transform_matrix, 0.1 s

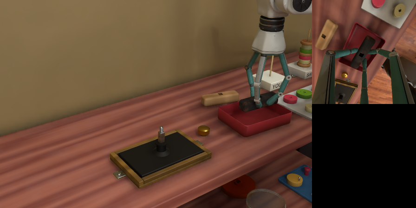R 457 -229 65, 0 0 -100, -98 17 0, 32, tips 0 -27 199, 15 12 197, -16 12 198. Camera -106 564 526, 71 -54 -45, -61 -79 0
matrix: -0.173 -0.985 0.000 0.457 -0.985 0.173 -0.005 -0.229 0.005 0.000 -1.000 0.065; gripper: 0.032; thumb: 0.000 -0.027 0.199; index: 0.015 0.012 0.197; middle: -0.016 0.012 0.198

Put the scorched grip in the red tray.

matrix: -0.172 -0.985 -0.001 0.457 -0.985 0.172 -0.005 -0.221 0.005 0.000 -1.000 0.053; gripper: 0.017; thumb: 0.000 -0.011 0.195; index: 0.011 0.000 0.194; middle: -0.012 0.000 0.195
